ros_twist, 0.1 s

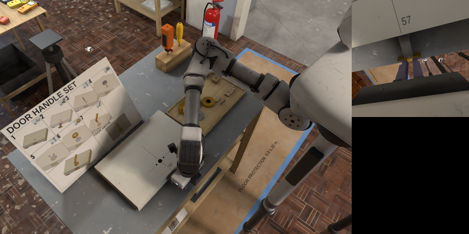R 345 391 41, 1 1 -100, 16 -99 -1, 13. Base. Camera 92 652 926, 45 -38 -81, -64 -77 0

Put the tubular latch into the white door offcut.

twist: {linear: {x: 0.093, y: 0.016, z: -0.002}, angular: {x: 0.00, y: 0.00, z: 0.00}}
gripper: {position: 0.000}
cmd_vel: {linear: {x: 0.000, y: 0.000}, angular: {z: 0.00}}
